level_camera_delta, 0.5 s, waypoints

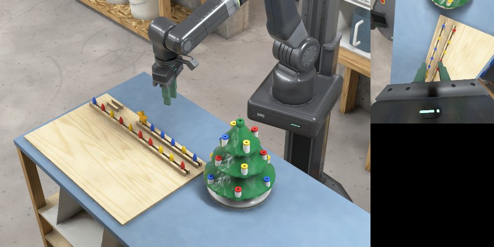R -94 1100 1492, 1 100 0, -42 0 -91, 30. Base. Camera 1298, -3 63 78, 100 4 0

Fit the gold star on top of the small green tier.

R399597596500546501500 B500500500
